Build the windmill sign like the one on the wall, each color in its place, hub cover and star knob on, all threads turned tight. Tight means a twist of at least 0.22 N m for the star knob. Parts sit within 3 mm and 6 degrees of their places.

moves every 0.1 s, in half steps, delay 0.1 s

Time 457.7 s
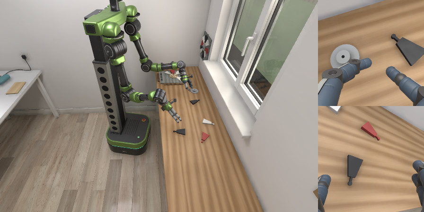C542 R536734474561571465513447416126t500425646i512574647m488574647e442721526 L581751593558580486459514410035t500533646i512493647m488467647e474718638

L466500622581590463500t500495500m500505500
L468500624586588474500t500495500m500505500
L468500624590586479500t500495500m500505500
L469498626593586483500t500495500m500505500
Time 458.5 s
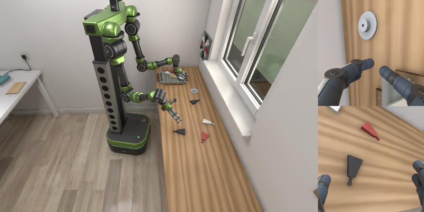C542 R536734474561571465513447416126t500425646i512574647m488574647e442721526 L572751628569571485429570509018t500522646i512496646m488477647e464721644

L476494621580600548500t500495500m500505500
L476496621573604556500t500495500m500505500
L478494621562608562500t500495500m500505500
L477496619552610565500t500495500m500505500
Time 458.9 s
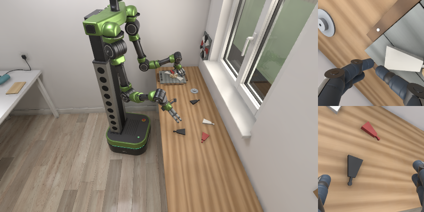C542 R536734474561571465513447416126t500425646i512574647m488574647e442721526 L568751649545589490446536576008t500515646i512496646m488484647e470720645

L481502605540600559500t500495500m500505500
L485508589529584550500t500495500m500505500
L489510563518558536500t500495500m500505500
L491510537509536522500t500496500m500505500
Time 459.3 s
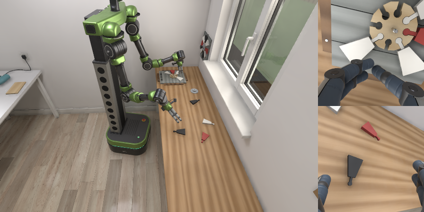C542 R536734474561571465513447416126t500425646i512574647m488574647e442721526 L564751666511599497489504599000t500509646i512496646m488489647e477718647

L495506518t500499500m500503500
Lt500496498i500503499m500503499
Lt500493497i500505498m500504498
Lt500491495i500507497m500506497
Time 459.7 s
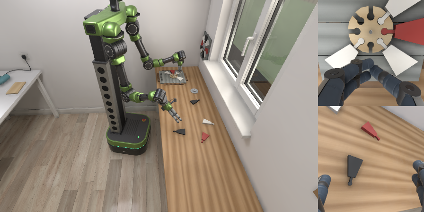C542 R536734474561571465513447416126t500425646i512574647m488574647e442721526 L563753670500600500504500600000t500506646i512496646m488494647e478717648

Lt500497499i500502499m500501499
hold
hold
Lt500498499
L497498499
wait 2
L498498494499496498500t500501500i500499500m500497501
L500498485498488492500t500515502i500485502m500485502
L504498465494468481500t500529501i500475501m500478501
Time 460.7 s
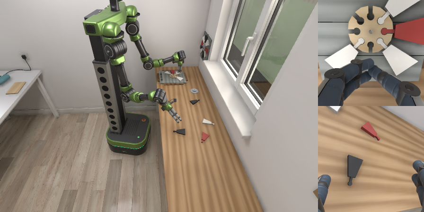C542 R536734474561571465513447416126t500425646i512574647m488574647e442721526 L563753670501600500504500600000t500505645i512496646m488494646e478717647

L509498443488446468500t500531500i500472500m500475500
L513498416477422455500t500522499i500479499m500478499
L515498396465404444500i500486499
L517498383453394439500
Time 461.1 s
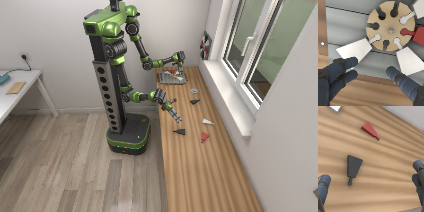C542 R536734474561571465513447416126t500425646i512574647m488574647e442721526 L564753663515599497481506598051t500536646i512468647m488468647e476718646

L519496376441390439500i500496500m500497500
L521496376430392445500
L520496374420396452500
L522496373414402467500
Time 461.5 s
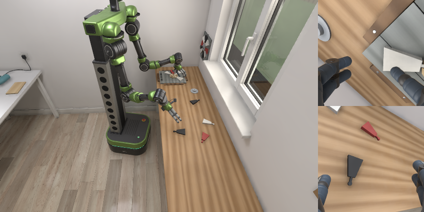C542 R536734474561571465513447416126t500425646i512574647m488574647e442721526 L568752644550586489441543568062t500540646i512461647m488461646e468720644

L523496371410406483500
L525496370409408498500
L527498369409410510500
L527502367409412519500
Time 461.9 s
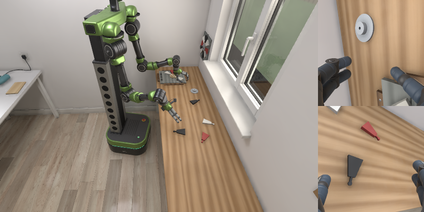C542 R536734474561571465513447416126t500425646i512574647m488574647e442721526 L573752624568571485429570507062t500540646i512461647m488461646e464721643

L529506367411412524500
L529510367415410536500
L530514366421408549500
L532520366432402564500
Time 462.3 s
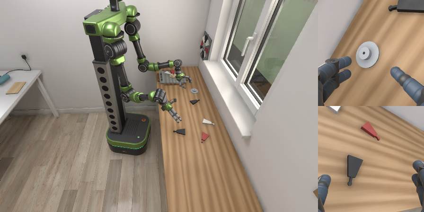C542 R536734474561571465513447416126t500425646i512574647m488574647e442721526 L577752604568572485434550444062t500540646i512461647m488461646e468720641

L534522365442398575500
L536524364455392582500
L534522365466388583500
L534520369479388578500
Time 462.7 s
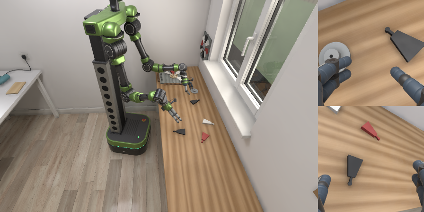C542 R536734474561571465513447416126t500425646i512574647m488574647e442721526 L582757584545589490466506406062t500540646i512461647m488461646e482715634

L530514379489392571500
L525508402497412556500
L517502429500434538500
L510500459500462521500
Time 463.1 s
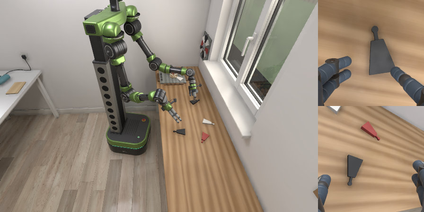C542 R536734474561571465513447416126t500425646i512574647m488574647e442721526 L586760565510600498522496403062t500540646i512461647m488461646e499703621

L505498482501480510500
L500498494
hold
hold
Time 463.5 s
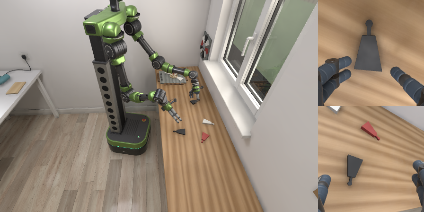C542 R536734474561571465513447416126t500425646i512574647m488574647e442721526 L587761560500600500539500408062t500540646i512461647m488461646e504697616

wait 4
L499498504
hold
hold
L497498505
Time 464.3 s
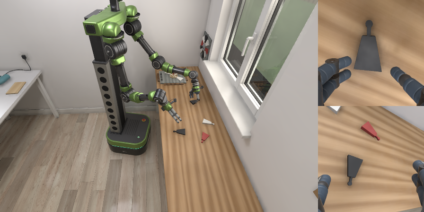C542 R536734474561571465513447416126t500425646i512574647m488574647e442721526 L587761560500600500539500408062t500540646i512461647m488461646e504697616

L499498509500502500500
L500500513500504500500
L500506515
L499516511
L498528507
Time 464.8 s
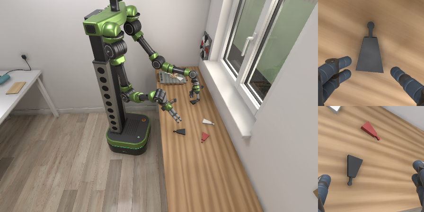C542 R536734474561571465513447416126t500425646i512574647m488574647e442721526 L588761561500600500538500407062t500540646i512461647m488461646e504697616

L497536503
L499538503t500496500i500504500m500504500
L499532503t500495500i500505500m500505500
L499522503t500495500i500505500m500505500
